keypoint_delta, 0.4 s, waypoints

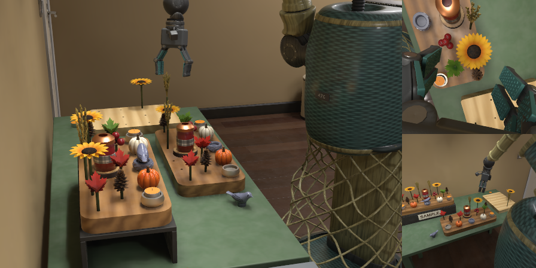R -97 465 1824, -5 98 -19, -96 0 28, 85. Camera 746, 0 35 94, 100 0 0

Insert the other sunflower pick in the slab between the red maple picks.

R453500621506500494491499500
